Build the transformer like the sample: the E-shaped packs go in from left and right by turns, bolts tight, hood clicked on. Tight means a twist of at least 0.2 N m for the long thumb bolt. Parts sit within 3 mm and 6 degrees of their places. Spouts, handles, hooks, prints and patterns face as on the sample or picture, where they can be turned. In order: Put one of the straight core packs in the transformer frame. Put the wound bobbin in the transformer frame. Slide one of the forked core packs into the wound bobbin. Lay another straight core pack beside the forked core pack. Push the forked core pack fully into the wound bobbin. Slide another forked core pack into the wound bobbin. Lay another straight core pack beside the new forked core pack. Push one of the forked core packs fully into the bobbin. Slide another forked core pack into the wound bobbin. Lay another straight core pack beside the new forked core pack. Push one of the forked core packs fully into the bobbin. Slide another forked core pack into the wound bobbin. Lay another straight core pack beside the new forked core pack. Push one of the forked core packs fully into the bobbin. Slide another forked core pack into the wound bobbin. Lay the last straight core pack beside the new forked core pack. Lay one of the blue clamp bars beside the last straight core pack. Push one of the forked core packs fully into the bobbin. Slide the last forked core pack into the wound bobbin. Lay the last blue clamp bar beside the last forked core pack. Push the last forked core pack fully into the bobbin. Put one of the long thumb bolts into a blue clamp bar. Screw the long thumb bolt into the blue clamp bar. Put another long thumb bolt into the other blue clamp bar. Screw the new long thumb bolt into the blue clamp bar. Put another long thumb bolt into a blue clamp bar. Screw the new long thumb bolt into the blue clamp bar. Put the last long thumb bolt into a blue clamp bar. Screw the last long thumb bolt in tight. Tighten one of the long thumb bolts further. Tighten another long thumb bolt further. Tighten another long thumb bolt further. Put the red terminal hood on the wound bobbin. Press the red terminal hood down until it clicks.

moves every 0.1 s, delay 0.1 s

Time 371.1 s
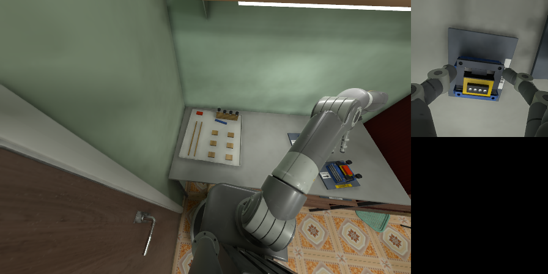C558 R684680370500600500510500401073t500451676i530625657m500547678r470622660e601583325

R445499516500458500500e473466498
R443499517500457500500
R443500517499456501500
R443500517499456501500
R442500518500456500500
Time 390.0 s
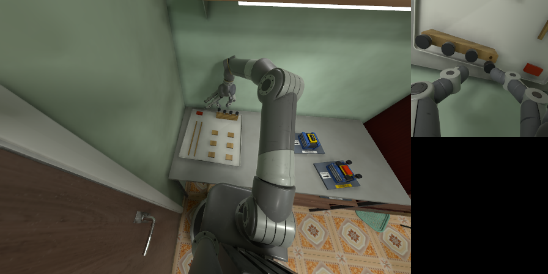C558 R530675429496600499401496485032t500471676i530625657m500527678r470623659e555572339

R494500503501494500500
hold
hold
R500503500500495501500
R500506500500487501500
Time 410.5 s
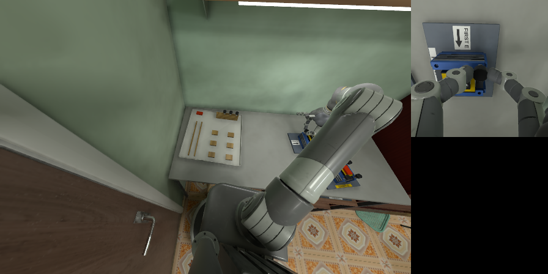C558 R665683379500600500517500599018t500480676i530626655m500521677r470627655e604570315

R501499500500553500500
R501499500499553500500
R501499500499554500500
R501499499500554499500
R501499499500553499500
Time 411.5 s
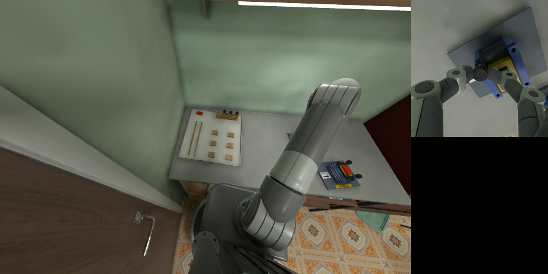C558 R665683379500600500577500436018t500479676i530626655m500521677r470627655e592573326

R500499497500554500500
R500499497500554500500
R499499497500553500500
R499499497500553500500
R499499498500554501500
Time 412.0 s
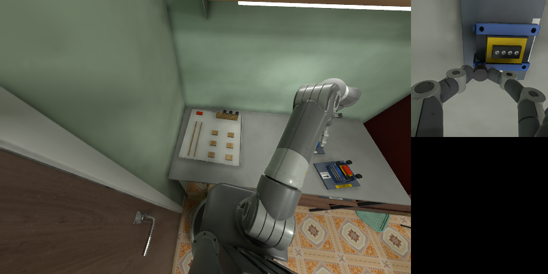C558 R665683379500600500484501401018t500479676i530626655m500521677r470627655e585578332

R499499498500554501500
R498499498499553500500
R498499498499546500500
R498499499500526500500
hold
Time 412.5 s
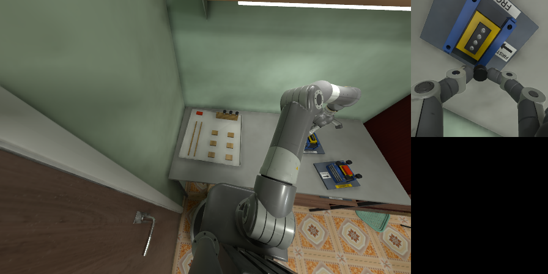C558 R666683379500600500411500455018t500479676i530626655m500521677r470626655e580584338

hold
Rt500494500m500489496
Rt500480499m500512500
R499499499500500500500t500483498m500511499
R500499500t500482497m500511499
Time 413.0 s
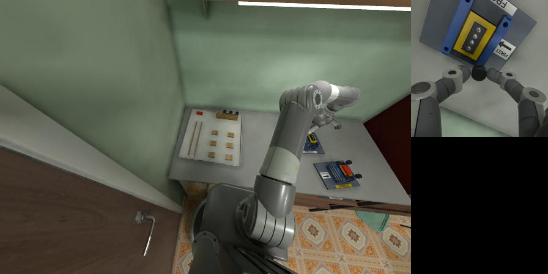C558 R665683379500600500410500457030t500470676i530626655m500524676r470627655e580584339

Rt500496499m500506500
Rt500504501m500500502
Rt500508501m500498502
Rt500507501m500497501
hold
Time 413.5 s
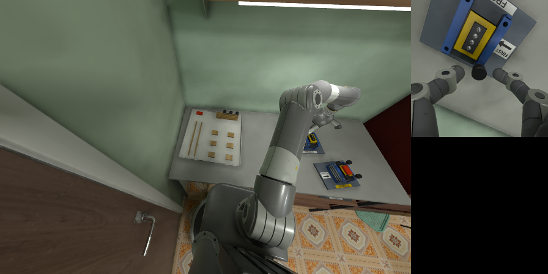C558 R665683379500600500409500458042t500466675i530626655m500531678r470627655e580584338

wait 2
Rt500501500
R500500500500496500500
R500499500500477500500
R500498500500456500500
R500497499500447500500
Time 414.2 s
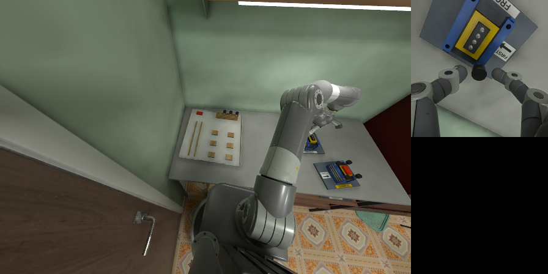C558 R665683379500600500417500444037t500469676i530626655m500529678r470627655e581583338

R500498500500447500500
R500499500500447500500
R500500500500446501500
R500500500500446500500
R500500500500447500500
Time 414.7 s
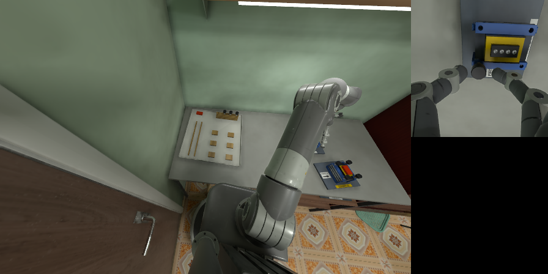C558 R665682379500600500507500400037t500469676i530626655m500529678r470627655e587577332

R499499500500447500500
R500500500500447500500
R501500500500447500500
R500500500500447501500
R500500500500446501500
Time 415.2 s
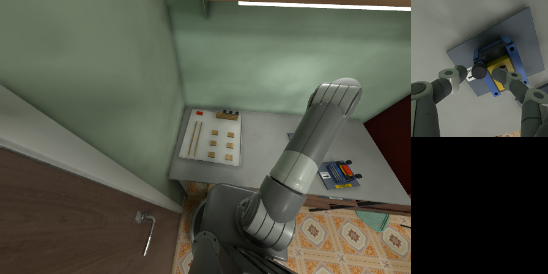C558 R665682379501600500590499455037t500469676i530626655m500529678r470627655e592572325

R500499499500447500500
R499499499500447500500
R499500500500447501500
R500500500500447500500
R501500500500447500500
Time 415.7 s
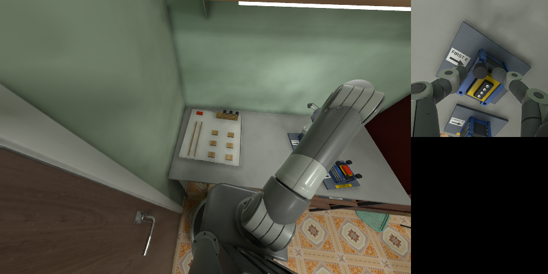C558 R665682379500600500583500555037t500469676i530626655m500529678r470627655e599570319

R500500500500446500500
R500500500500447500500
R500500500500447500500
R500499500500447501500
R500500500500449501500
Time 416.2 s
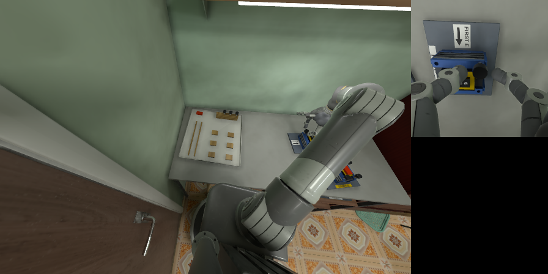C558 R665682379501600500494500600037t500469676i530626655m500529678r470627655e605570313

R500500500500450500500
R499500500500449500500
R500500499500449500500
R500501499500449500500
R500501500500449500500
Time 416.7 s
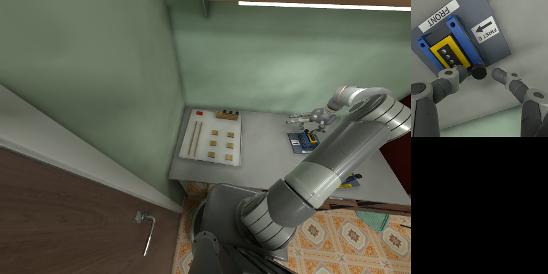C558 R665682379500600500413500549037t500469676i530626655m500529678r470627655e610571308

R500501500500449500500
R500502500500456500500
R500501500500476500500
hold
R500500501500500500500
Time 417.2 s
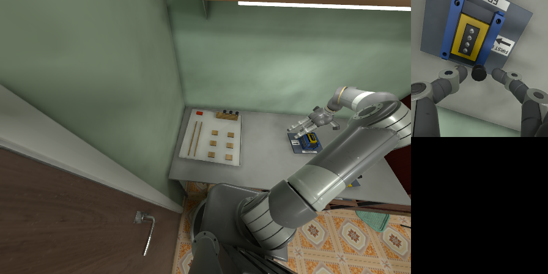C558 R665683379500600500405500470037t500469676i530626655m500529678r470627655e614573305

hold
hold
Rt500510500m500490502
Rm500480493
Rm500480493
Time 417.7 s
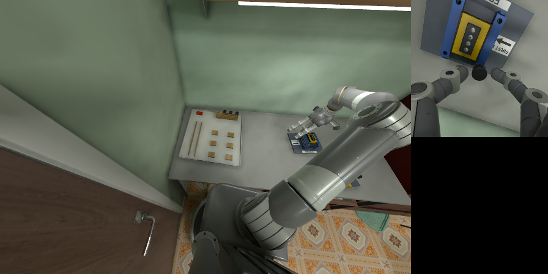C558 R665683379500600500405500470030t500473676i530626655m500525679r470627655e614573305

Rm500480492
Rt500507500m500481492
Rt500510499
R501499500t500514498
Rt500517496
Rt500518494
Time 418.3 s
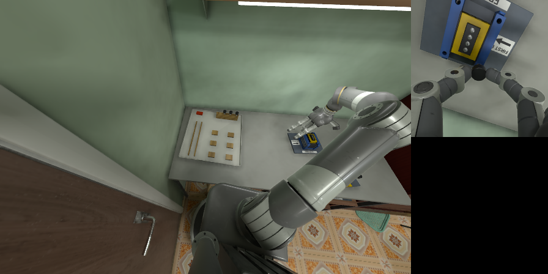C558 R665683379500600500405500470019t500477678i530626655m500519677r470627655e614573305

Rt500519492
hold
hold
R499499499500522501500
R499499499500544501500
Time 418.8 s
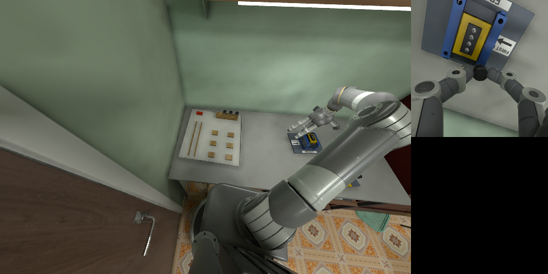C558 R665683379500600500403500475019t500479677i530626655m500521677r470627655e614573305

R499500500500551500500
R498499500500552500500
R499499500500552500500
R499499500500551500500
R499499500500551500500
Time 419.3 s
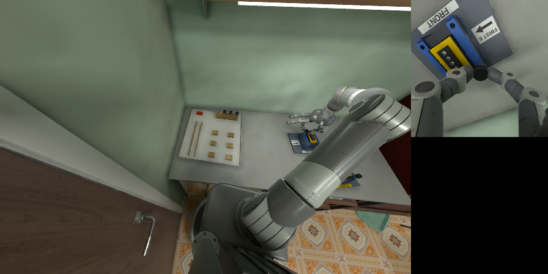C558 R665683379500600500426500567019t500480677i530626655m500522677r470627655e609571309

R500499501500551500500
R500499501499551500500
R500499501499552500500
R500499501500553499500
R501499500500553499500
